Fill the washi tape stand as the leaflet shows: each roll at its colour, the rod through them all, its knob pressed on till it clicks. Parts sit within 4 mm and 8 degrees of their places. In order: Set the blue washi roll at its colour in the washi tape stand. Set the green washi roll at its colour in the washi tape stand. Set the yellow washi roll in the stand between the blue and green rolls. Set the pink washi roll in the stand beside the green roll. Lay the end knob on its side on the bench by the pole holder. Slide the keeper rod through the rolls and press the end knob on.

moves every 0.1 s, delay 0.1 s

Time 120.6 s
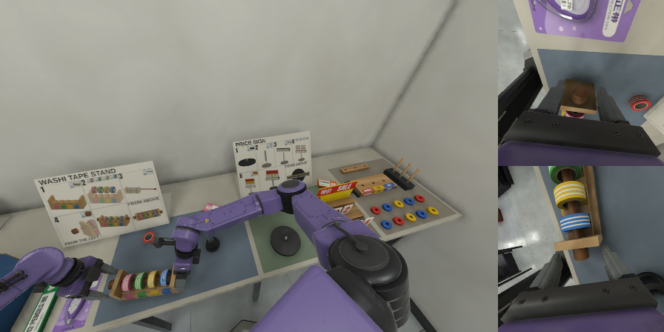C542 R443670296477593472488526596081e536609335 L384670290526597503488500599076e379582213 E462542

R514451515500500500500 L475451497
R514444516 L472443497
R512446516 L472444496e498482490
R509456513 L477454497
R506473508 L485470498
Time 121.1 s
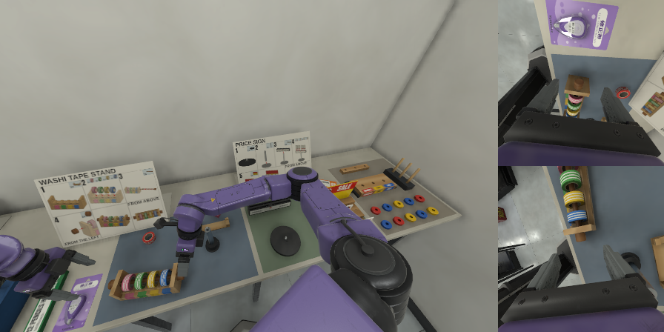C542 R449650303477593472488526596081e542599340 L373650288525597503488500599080e377574208 E462542

R503486504 L492484499
hold
hold
hold
hold
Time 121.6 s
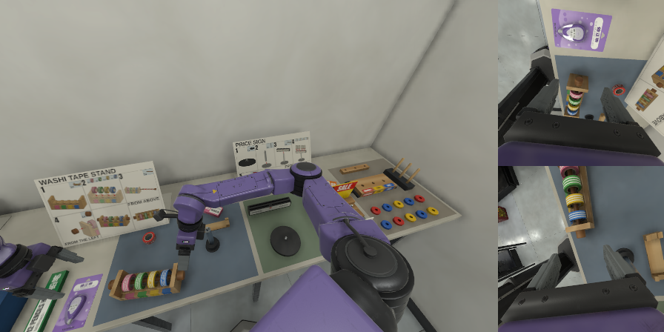C542 R450645304477593472488526596081e544595341 L370644288525597503488500599080e377571207 E462542

hold
hold
hold
hold
hold
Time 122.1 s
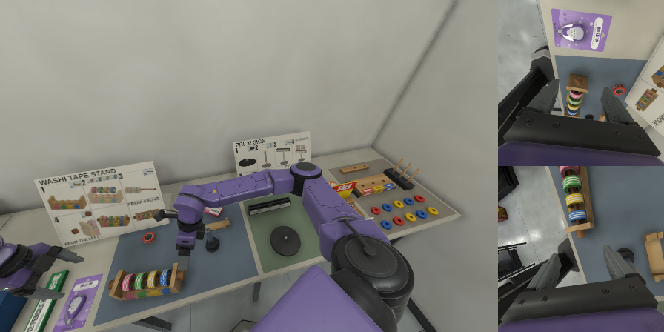C542 R450645304478593472488526596081e544595341 L370644288525597503488500599080e377571207 E462542

done
